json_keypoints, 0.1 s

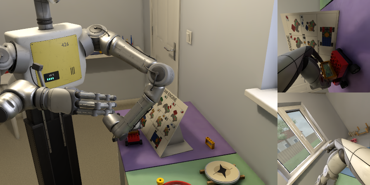R 636 -122 555, 22 94 -25, 97 -18 17, 104, tips 9 -10 133, 25 112 135, 7 113 135, -11 113 131. L 218 329 85, -64 45 -62, -57 -82 -1, 38, tips 12 -12 134, 14 -85 135, 7 -48 68, -11 -46 60. Base. Camera 1247 -518 879, -69 60 -40, 67 74 -4
{"right": {"points": [609.2, -234.8, 585.1, 575.6, -110.4, 544.6, 695.5, -132.8, 565.5], "thumb": [8.8, -9.9, 133.1], "index": [24.9, 112.2, 134.9], "middle": [6.5, 112.7, 135.3], "ring": [-11.4, 113.1, 131.4]}, "left": {"points": [294.7, 275.0, 159.6, 201.2, 305.1, 84.8, 234.3, 353.2, 85.5], "thumb": [12.2, -11.9, 133.9], "index": [14.4, -84.6, 135.1], "middle": [6.9, -48.4, 68.1], "ring": [-10.7, -46.3, 59.9]}, "base": [0.0, 0.0, 0.000]}

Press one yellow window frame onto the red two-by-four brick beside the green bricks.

{"right": {"points": [609.3, -234.3, 585.3, 575.8, -110.0, 544.6, 695.6, -132.3, 565.7]}, "left": {"points": [294.9, 275.1, 163.2, 205.7, 311.5, 88.5, 230.0, 346.8, 89.0], "thumb": [22.3, -52.9, 123.9], "index": [21.3, -43.6, 122.1], "middle": [6.9, -48.4, 68.0], "ring": [-10.7, -45.5, 60.6]}}
